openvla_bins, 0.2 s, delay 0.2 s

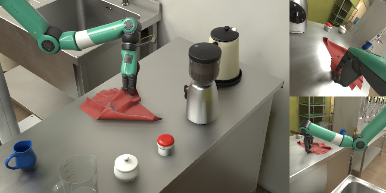R -54 -30 1845, 4 80 60, -22 59 -78, 5, tips 21 39 153, 24 75 155, 9 54 93. Camera 2027, -4 -79 -61

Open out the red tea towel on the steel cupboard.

128 128 127 128 128 128 0 128 130 128 128 126 128 128 128 128
